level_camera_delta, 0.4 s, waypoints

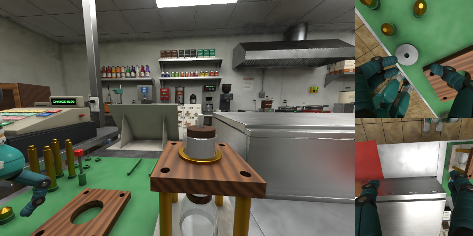R 342 -85 150, 0 100 -1, -100 0 8, 126, tips 0 -75 146, 12 74 147, -12 74 147. L -319 218 178, 1 100 0, 59 -1 80, 56, tips 0 37 135, 12 -36 136, -12 -36 136. Base. Head 5 7. Camera 275, 0 13 99, 100 0 0

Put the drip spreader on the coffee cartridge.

R500499500 L490517492500497501501t500500500i500500500m500500500 B500500500
